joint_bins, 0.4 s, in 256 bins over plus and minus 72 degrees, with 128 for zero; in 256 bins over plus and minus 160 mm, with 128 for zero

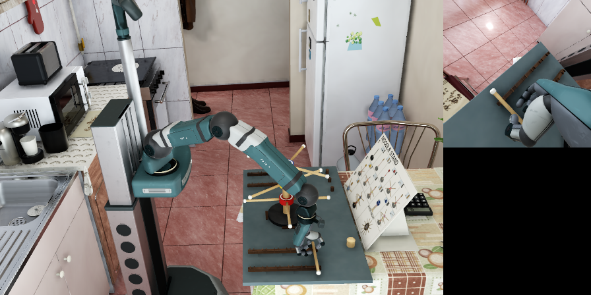R joints 25 59 70 51 147, 646 -270 74, 59 8 -80, -79 -10 -60, 8, tips 18 30 107, 18 64 108, 6 43 74. Torso joints 637. Base. Camera 531 -1474 1192, -13 86 -50, 99 11 -8

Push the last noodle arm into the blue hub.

128 133 125 125 132 23 128 128 128 128 128 128 128 128 128 128 128 128 128
